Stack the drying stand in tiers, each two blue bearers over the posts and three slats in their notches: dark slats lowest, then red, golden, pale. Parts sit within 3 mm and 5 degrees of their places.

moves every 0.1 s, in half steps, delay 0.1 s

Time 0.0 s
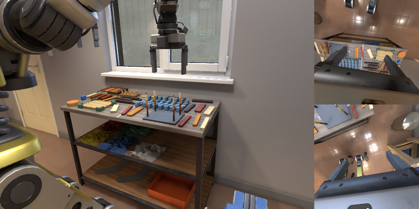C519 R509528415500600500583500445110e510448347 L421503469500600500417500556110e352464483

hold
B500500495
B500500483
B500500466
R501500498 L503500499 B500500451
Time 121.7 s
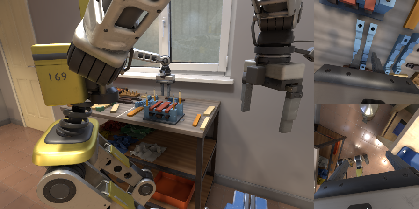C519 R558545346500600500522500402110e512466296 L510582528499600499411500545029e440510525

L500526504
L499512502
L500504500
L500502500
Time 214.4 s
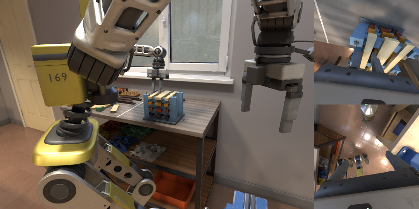C519 R558545346500600500522500402110e512466296 L496567490488597477589500455027e434507525

L505472504
L510454508
L516436513
L525422518
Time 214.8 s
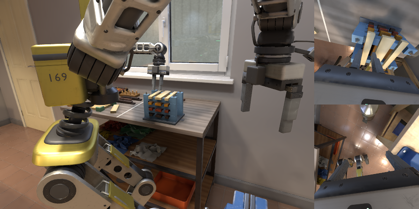C519 R558545346500600500522500402110e512466296 L496563490489597477589500455027e434507525

L530416523500500500533
L531416525
L528428522
L523444518e530488499
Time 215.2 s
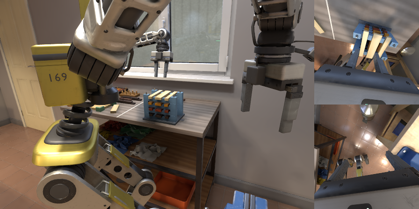C519 R558545346500600500522500402110e512466296 L503544495489597477590500455058e440506525

L515464512e522488498
L506482507e512492498
L503494503
L502498501
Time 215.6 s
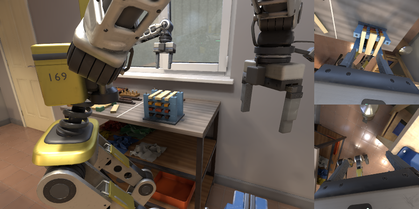C519 R558545346500600500522500402110e512466296 L506535498488597477589500455060e445504526

hold
hold
hold
hold
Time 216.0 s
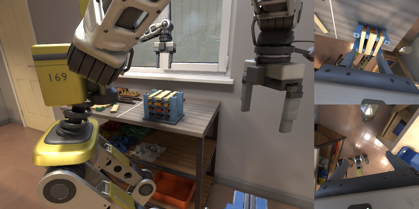C519 R558545346500600500522500402110e512466296 L506535498489597477589500455060e445504526

hold
hold
hold
hold
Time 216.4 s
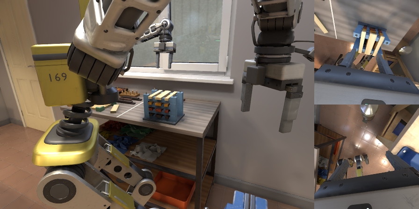C519 R558545346500600500522500402110e512466296 L506535498489597477589500455060e445504526

done
